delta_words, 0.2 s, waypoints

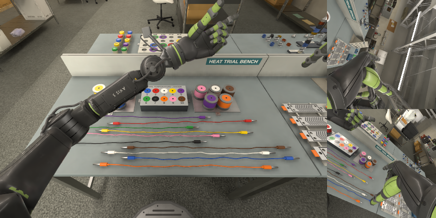R 342 196 249, 0 100 0, 0 0 100, 72, tips 15 -12 123, 15 106 124, 6 43 74, -10 40 66, -21 39 60. L 151 119 397, 62 -78 -11, -64 -42 -65, 72, tips 15 12 123, 15 -106 124, 6 -44 74, -10 -40 66, -21 -39 60. Base. Head 0 50. Camera 590, 0 77 64, 100 0 0

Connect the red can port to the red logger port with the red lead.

R right 0 open 1t500500500i500500500m500500500r500500500l500500500 L left 57 up 19 away 28 tipnear 14 ccw 2 tipright 21 close 1t500500500i500500500m500500500r500500500l501500500 B500500500
